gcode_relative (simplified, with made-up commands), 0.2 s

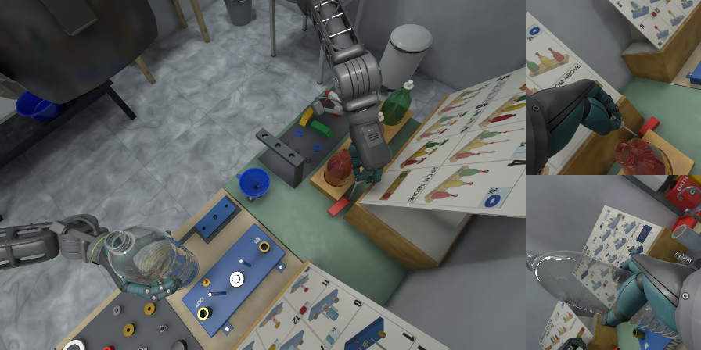R 498 -197 239, 52 85 9, 85 -52 -7, 74, tips 12 3 124, 21 92 125, 4 92 125, -12 95 122. L 659 225 155, 11 -4 -99, -90 42 -12, 1, tips 16 -38 124, 24 -52 125, 5 -56 125, -10 -43 56. Base. Camera 697 -78 710, -34 24 -91, 73 68 -9

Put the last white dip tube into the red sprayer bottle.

T1 G91 G1 X0.0 Y0.0 Z0.0 A0.0 B0.0 C0.0 S58.8
T2 G91 G1 X-0.3 Y-16.4 Z0.6 A0.1 B0.9 C0.0 S0.0
T2 M100 (thumb) -1.1 0.3 0.0
